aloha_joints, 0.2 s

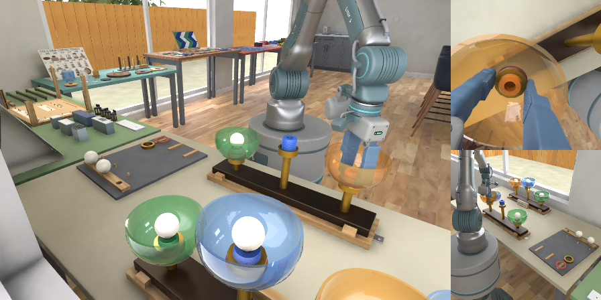R joints -70 21 112 -1 50 -92, 196 440 155, -1 -6 -100, -31 -95 6, 54. Torso joints 119. Base. Camera 737 805 484, -43 -79 -44, -88 47 1
[-1.215, 0.366, 1.954, -0.011, 0.879, -1.600, 0.60, 0.119, 0.000, 0.000, 0.000]

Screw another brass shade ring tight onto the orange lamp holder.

[-1.223, 0.373, 1.948, 0.035, 0.871, -1.157, 0.51, 0.119, 0.000, 0.000, 0.000]
